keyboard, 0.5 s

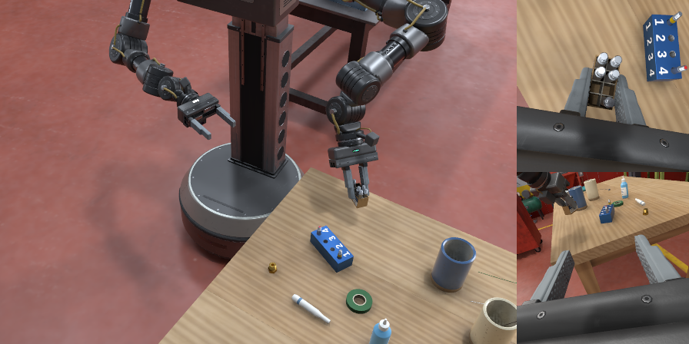R -92 935 1183, 66 9 -75, -75 0 -66, 74. L 263 965 970, 18 79 -59, -96 0 -30, 27. Camera 1057, 1 68 73, 100 -1 0

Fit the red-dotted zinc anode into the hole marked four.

L> d32 f39 s14 q8 x4
